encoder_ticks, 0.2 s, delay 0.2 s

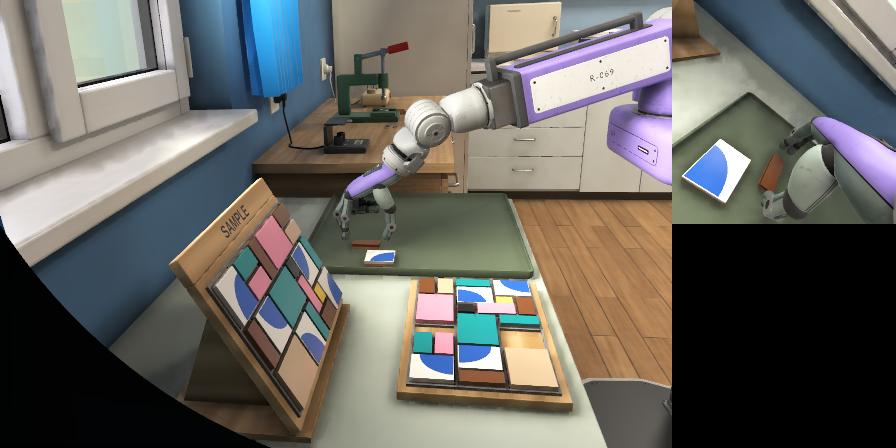R joints -15 77 24 -18 -43 30, 638 128 814, 0 0 -100, 99 -11 0, 61, tips 15 10 122, 23 85 123, 7 86 123, -9 32 78, -19 32 70. Torso joints 630. Base. Camera 591 1180 1205, 9 -94 -33, -100 -8 -4
1881,2921,24,1840,1562,2394,61,15,10,122,23,85,123,7,86,123,-9,32,78,-19,32,70,630,0,0,2048

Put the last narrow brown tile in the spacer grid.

1882,2902,28,1834,1580,2403,61,15,10,122,23,85,123,7,86,123,-9,31,77,-18,33,71,630,0,0,2048
